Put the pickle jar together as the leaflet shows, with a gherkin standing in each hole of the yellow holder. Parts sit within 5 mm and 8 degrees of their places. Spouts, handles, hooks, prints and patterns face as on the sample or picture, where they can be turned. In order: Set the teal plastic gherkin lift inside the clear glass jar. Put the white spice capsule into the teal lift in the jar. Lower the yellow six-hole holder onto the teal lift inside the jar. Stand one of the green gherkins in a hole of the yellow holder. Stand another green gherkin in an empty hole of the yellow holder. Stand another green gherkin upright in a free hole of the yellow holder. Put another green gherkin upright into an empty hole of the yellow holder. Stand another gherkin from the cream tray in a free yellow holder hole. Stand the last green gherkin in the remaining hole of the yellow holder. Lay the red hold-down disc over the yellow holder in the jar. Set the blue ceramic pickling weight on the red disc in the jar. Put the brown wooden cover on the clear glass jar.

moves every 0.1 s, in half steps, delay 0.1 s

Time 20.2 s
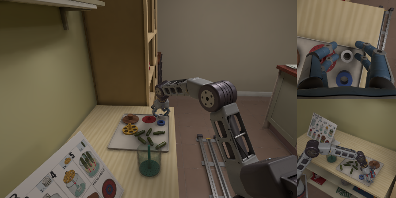C525 R517646508496589545599499510044t518470646i518529647m482530647r482470647e563567399

hold
Rm500496501r500504501
Rm500496501r500504501
Rm500496501r500504501
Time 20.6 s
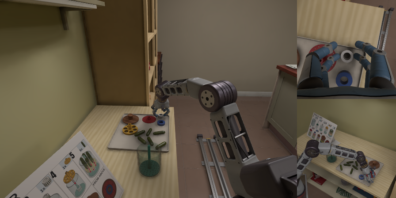C525 R517646508496589545599499510044t518470646i518529647m482526648r482474648e563567399

Rm500495501r500505501
Rm500495500r500505500
Rm500494500r500506500
Rm500493499r500507499
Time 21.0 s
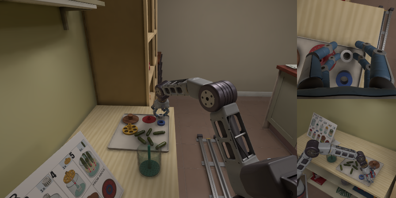C525 R517646508496589545599499510044t518470646i518529647m482524649r482476649e563567399

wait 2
R498486490500496500500
R496470473500492500500
R489460443500486500500
R484464418500478500500
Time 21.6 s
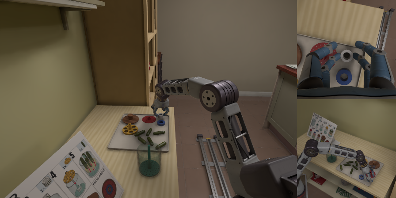C525 R517643506495589545599499513044t518470646i518529647m482524650r482477650e564565397

R480464402500474500500
R480464400500474500500
R479464397500472500500
R479464397497472501500
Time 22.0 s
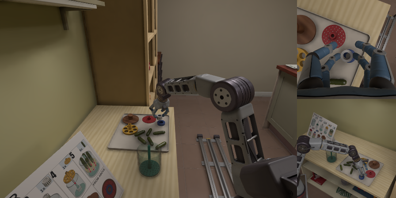C525 R513636488488589544596499529044t518470646i518529647m482524650r482477650e570557382

R479464397497472501500
R480464400498472499500
R480464398500472500500
R479464397500472500500
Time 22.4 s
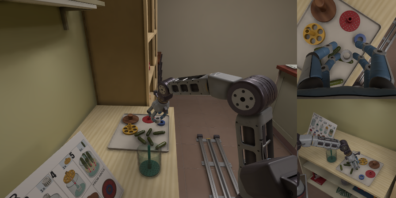C525 R508628467479589541588499547044t518470646i518529647m482524650r482477650e577552367

R479464397498474499500
R480464398498474499500
R480464398497472501500
R480462398499472502500
